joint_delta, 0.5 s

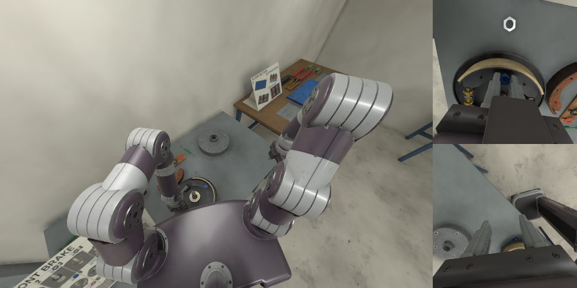R joints 40 4 19 129 0 27 -126, 262 -361 311, 0 0 -100, -100 8 0, 54. L joints -24 24 57 114 0 -15 143, 231 114 108, -1 0 -100, 87 50 0, 20. Torso joints 906. Base. Camera 12 -19 912, 57 -15 -81, -25 -97 0

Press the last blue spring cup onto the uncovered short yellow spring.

R499501500499500501501500 L498526513476504481498488 B500500500
